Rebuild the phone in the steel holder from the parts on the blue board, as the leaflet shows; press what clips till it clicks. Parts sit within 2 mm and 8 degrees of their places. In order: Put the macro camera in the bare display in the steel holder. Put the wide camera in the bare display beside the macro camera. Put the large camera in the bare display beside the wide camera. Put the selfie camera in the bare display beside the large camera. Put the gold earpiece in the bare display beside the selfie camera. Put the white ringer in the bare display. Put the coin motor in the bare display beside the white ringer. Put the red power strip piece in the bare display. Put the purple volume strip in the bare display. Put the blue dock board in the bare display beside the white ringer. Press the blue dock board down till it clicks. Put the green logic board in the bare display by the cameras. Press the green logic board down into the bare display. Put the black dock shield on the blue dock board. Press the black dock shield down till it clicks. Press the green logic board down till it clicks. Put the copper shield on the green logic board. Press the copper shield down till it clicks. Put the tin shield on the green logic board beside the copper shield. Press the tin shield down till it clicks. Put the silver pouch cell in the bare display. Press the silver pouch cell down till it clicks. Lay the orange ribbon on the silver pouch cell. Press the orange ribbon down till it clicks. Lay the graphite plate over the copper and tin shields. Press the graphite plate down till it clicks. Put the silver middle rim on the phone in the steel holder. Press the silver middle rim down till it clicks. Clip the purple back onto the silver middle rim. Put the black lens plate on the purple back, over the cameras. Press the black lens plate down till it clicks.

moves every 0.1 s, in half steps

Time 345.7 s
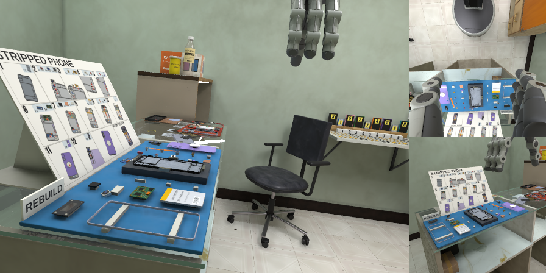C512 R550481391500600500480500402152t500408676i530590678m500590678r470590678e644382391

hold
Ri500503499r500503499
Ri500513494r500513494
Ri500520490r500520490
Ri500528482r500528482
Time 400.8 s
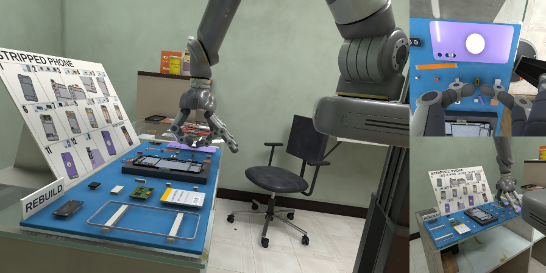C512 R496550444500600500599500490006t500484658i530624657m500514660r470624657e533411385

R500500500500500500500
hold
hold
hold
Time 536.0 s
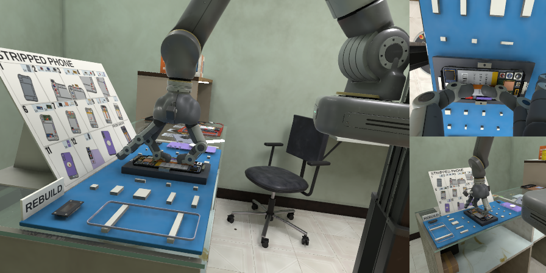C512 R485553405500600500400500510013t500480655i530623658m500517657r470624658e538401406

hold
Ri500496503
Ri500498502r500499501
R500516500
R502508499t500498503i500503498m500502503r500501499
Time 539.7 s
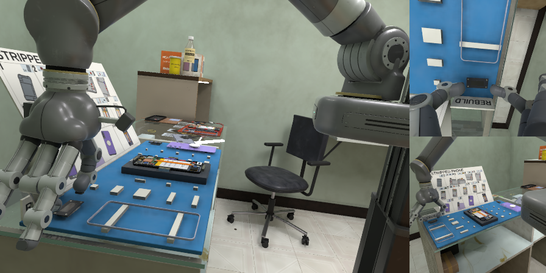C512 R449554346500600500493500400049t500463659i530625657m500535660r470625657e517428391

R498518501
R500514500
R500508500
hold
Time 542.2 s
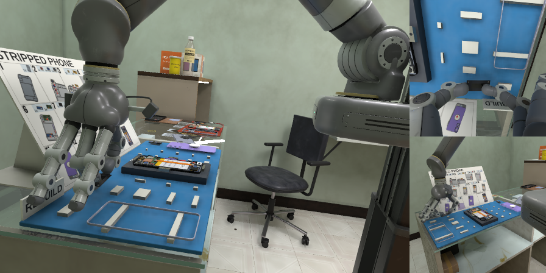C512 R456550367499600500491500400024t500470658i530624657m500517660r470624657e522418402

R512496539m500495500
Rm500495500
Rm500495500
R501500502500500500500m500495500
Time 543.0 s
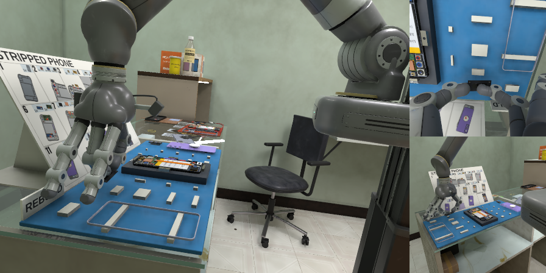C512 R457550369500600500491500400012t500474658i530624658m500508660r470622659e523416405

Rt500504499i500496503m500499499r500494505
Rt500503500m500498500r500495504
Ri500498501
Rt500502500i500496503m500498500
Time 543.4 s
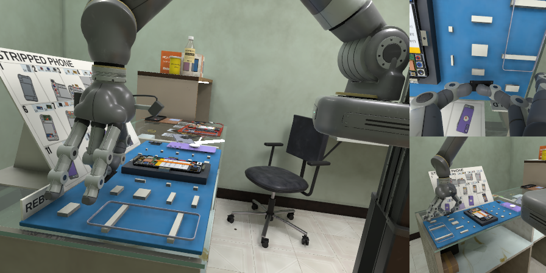C512 R457550369500600500491500400007t500477658i530619661m500507660r470617663e523416405

Rt500503500m500498500
Rr500499501
R501498504m500498500
R503498510t500502500i500499501m500498500
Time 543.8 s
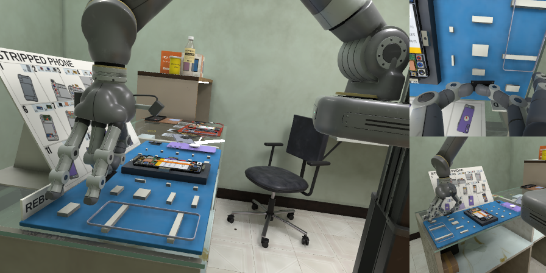C512 R457550370500600500491500400003t500479658i530616664m500505659r470616664e523416405

R509498529t500502499
R517498551497500500500t500502499m500498499
R525498573t500502500
R529498591497502500500t500502500m500501500
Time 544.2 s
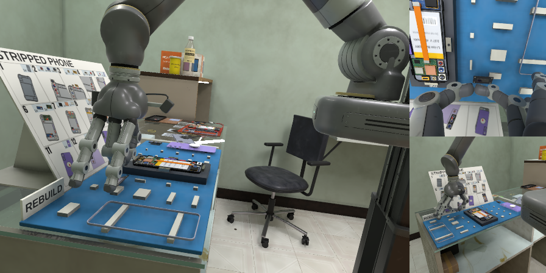C512 R461549383500600499491499400000t500481657i530616664m500503659r470616664e526413411

R531500597497502500500
R530500595497500500500
R528500586t500501500
R523498572
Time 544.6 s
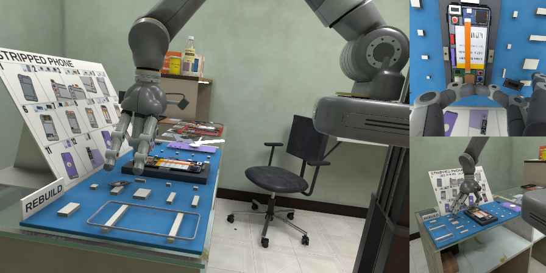C512 R467549403500600497490497401000t500482657i530616664m500505659r470616664e531408424

R518500553500500500500
R512500537
R508500522
R503500510
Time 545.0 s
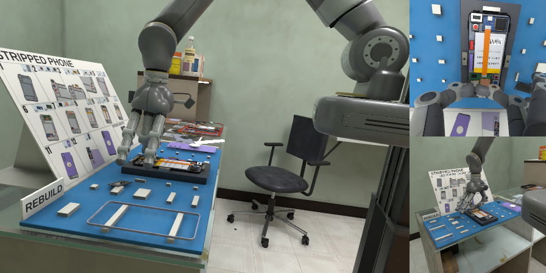C512 R469549410499600496491496401000t500482657i530616664m500505659r470616664e534406428

hold
hold
hold
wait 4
R499500496500496500500
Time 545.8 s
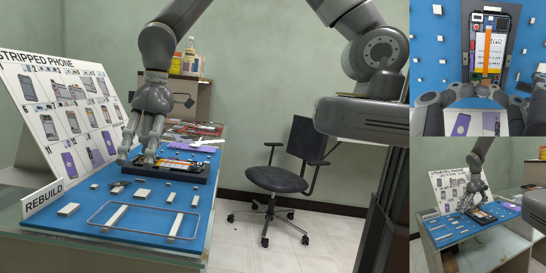C512 R469549410500600497490497401000t500482657i530616664m500505659r470616664e534406428

R498500488498486501500t500498500i500503498m500506500r500503498
R494500471500464503500t500495501i500507494m500514501r500507494
R488500455501444507500t500493501i500508493m500517501r500508493
R482500434499422508500t500494500
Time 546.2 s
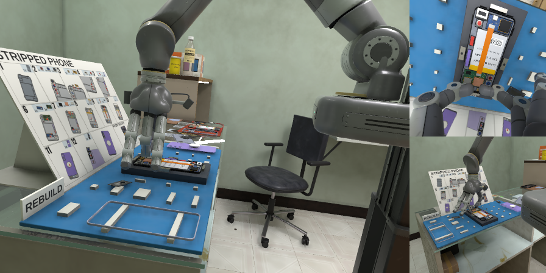C512 R468549404498600496517497401013t500479658i530621660m500515660r470619662e533407428

R481500424498408510500
R479502424498408510500m500503500
R478504427495414509500i500501499
R483508436494426505500
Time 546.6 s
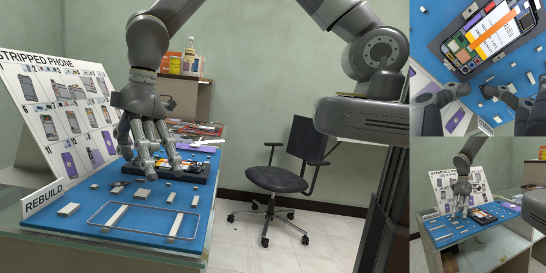C512 R463550387495600492576498435024t500475657i530624657m500522660r470620661e528412430

R485510447495442504500
R491510461495460504500
R493506472497474503500
R496504485498488501500
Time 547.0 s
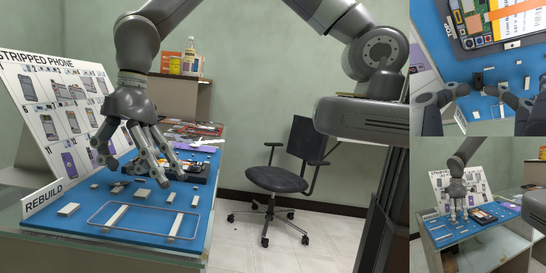C512 R461552378497599488594499465024t500475658i530625657m500523660r470620661e523418431

R499502493498496501500
hold
hold
hold
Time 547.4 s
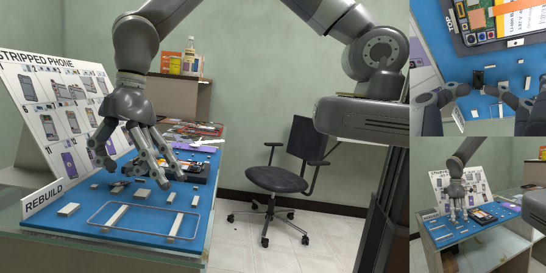C512 R461552377496599487594499467024t500475658i530625657m500523660r470620661e523419431

hold
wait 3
R500506500
R500512500497498500500
R500516500496498501500
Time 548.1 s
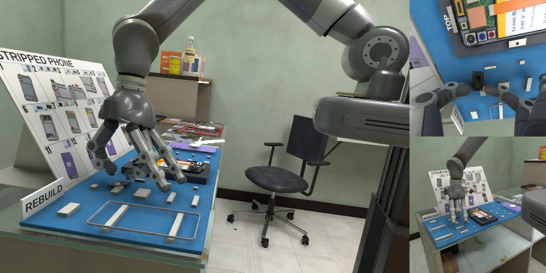C512 R461554377497599486594499467024t500475658i530625657m500523660r470620661e522420431

R501518502
R503516500497500500500
R502512499
R498508501
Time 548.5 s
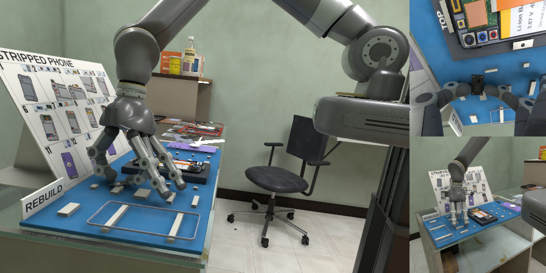C512 R461557377497599484595498467024t500475658i530625657m500523660r470620661e521422432

R498504501
R500502500
Rt500505500m500495500
hold
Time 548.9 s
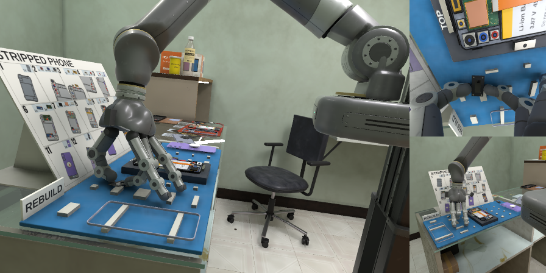C512 R461558377497599484595498467023t500475658i530625657m500522660r470620661e521422432

Rt500505500m500495500
Rt500504500m500495499
Rt500499500m500499499
Ri500497503m500498499r500503497
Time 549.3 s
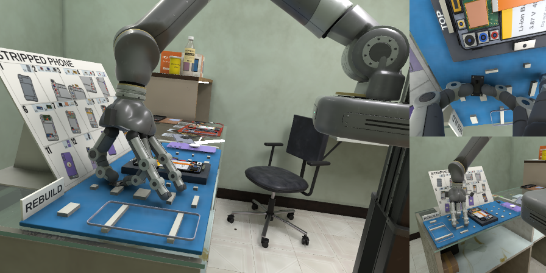C512 R461558377497599484595498467015t500479658i530625657m500517660r470620661e521422432

Rt500499499i500496504r500501499
Ri500495505
Ri500494505r500501499
Ri500497503
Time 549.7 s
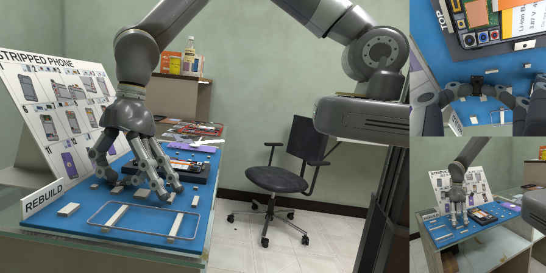C512 R461558377497599484595498467015t500478657i530619662m500517660r470617664e521422432

hold
R500498500
R500494500
R501488502500498500500
R503480510502496499500
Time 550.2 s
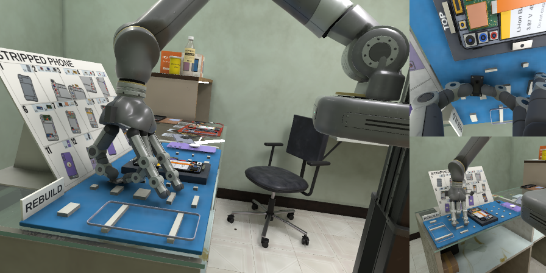C512 R461556377497599484595498468015t500478657i530619662m500517660r470617664e521422433

R506474523503494497500
R513474544509488495500
R518476566512482493500
R521482579512480493500
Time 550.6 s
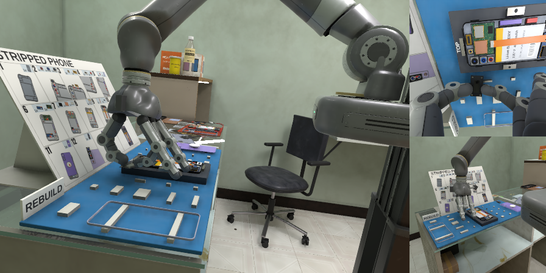C512 R464550388502600491598496478015t500478657i530619662m500517660r470617664e525418436

R522490583512480493500
R521496576511482494500
R520500564509488495500
R514500548506492495500
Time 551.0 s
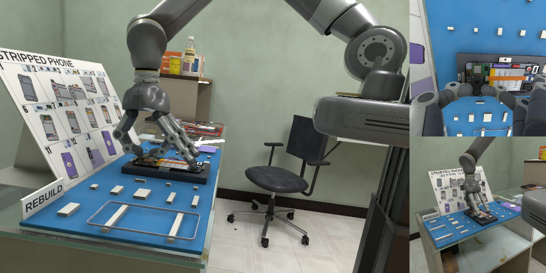C512 R469549404506600498599493490015t500478657i530619662m500517660r470617664e529415441

R508500532
R504500517
R502500509
hold
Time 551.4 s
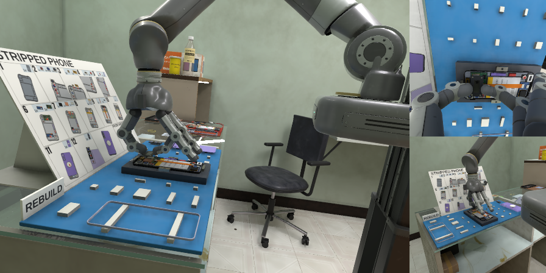C512 R470549408507600499599493491015t500478657i530619662m500517660r470617664e530415443

hold
hold
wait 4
R501504502501498502500
R501508502
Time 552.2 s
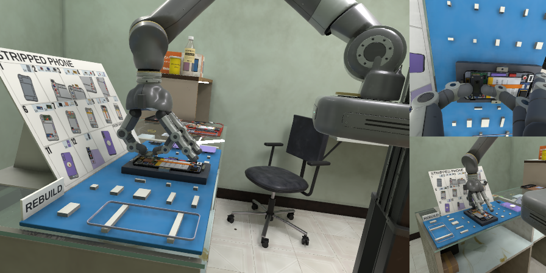C512 R470550408507600499599493491015t500478657i530619662m500517660r470616664e530415442

R502510499
R500508500
R501506502
R501504502m500501500r500502498
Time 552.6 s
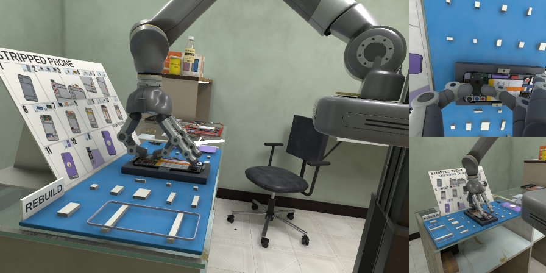C512 R470552408507600499599493492015t500478657i530619662m500517660r470616664e529415442

Rm500501500r500501499
Rt500499500r500501500
Rt500497500m500502500
Rt500496500m500503500
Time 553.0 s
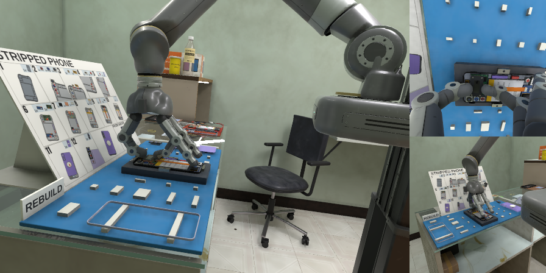C512 R470552408507600499599493491016t500478657i530619662m500517660r470615665e529416442

Rt500496500m500503500r500501500
Rt500499500i500503498m500504500r500504497
Ri500504496r500506495
Ri500504496r500506495
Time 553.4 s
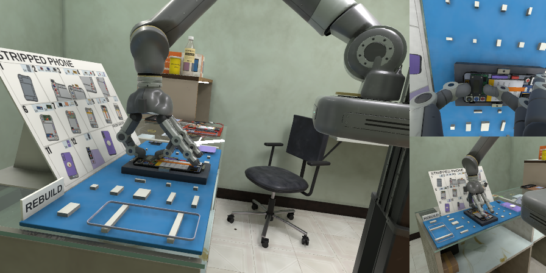C512 R470552408507600499599493491024t500475657i530620661m500522660r470618663e529416442

Ri500505496r500505496
Ri500505496r500505496
Rr500503497
Ri500504496
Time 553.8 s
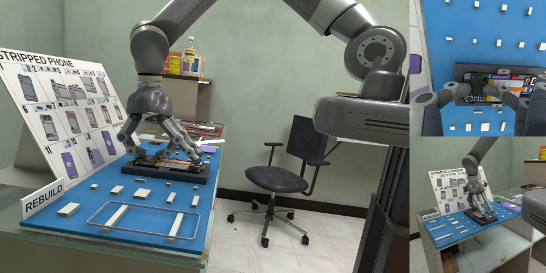C512 R470552408507600499599493491024t500475657i530623659m500522660r470623659e529416442

Rt500496500i500502498m500505500r500502498
Rr500504496
R500498500
hold
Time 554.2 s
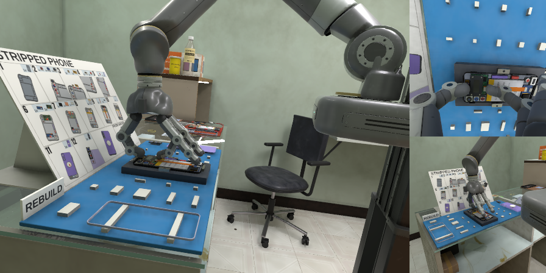C512 R470552408507600499599493491031t500472657i530624657m500526660r470622660e529416442

hold
R500498500
R500496500
R500494500500506500500
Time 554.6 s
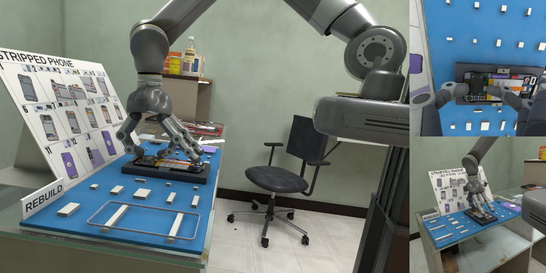C512 R470551408507600499599493491033t500471657i530624657m500527660r470622660e530415442

R500492500501514502500
R500492500501534502500
R500492500500558503500t500506500m500496500r500503497
R500494500501578504500t500507500m500495500
